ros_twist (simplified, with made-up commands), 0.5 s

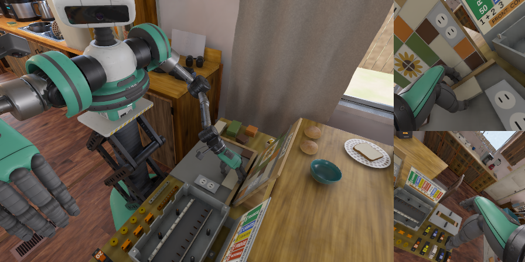R 408 -435 1291, 0 -1 -100, 100 0 0, 96, tips 15 -12 123, 21 106 124, 4 106 125, -13 107 122, -28 104 102. L 540 75 836, 18 1 -98, -98 1 -18, 54, tips 15 -12 124, 23 -81 125, 6 -81 126, -10 -40 65, -21 -39 59. Base. Camera 680 -458 1556, -39 64 -66, 85 53 2

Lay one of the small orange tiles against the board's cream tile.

right_twist: {linear: {x: 0.000, y: 0.000, z: 0.000}, angular: {x: 0.00, y: 0.00, z: 0.00}}
right_gripper: {position: 0.096}
right_thumb: {thumb_x: 0.000, thumb_y: 0.000, thumb_z: 0.000}
right_index: {index_x: 0.000, index_y: 0.000, index_z: 0.000}
right_middle: {middle_x: 0.000, middle_y: 0.000, middle_z: 0.000}
right_ring: {ring_x: 0.000, ring_y: 0.000, ring_z: 0.000}
right_little: {little_x: 0.000, little_y: 0.000, little_z: 0.000}
left_twist: {linear: {x: -0.017, y: 0.004, z: 0.022}, angular: {x: 0.00, y: 0.00, z: 0.00}}
left_gripper: {position: 0.054}
left_thumb: {thumb_x: 0.000, thumb_y: 0.000, thumb_z: 0.000}
left_index: {index_x: 0.000, index_y: 0.000, index_z: 0.000}
left_middle: {middle_x: 0.000, middle_y: 0.000, middle_z: 0.000}
left_ring: {ring_x: 0.000, ring_y: 0.000, ring_z: 0.000}
left_little: {little_x: 0.000, little_y: 0.000, little_z: 0.000}
cmd_vel: {linear: {x: 0.000, y: 0.000}, angular: {z: 0.000}}
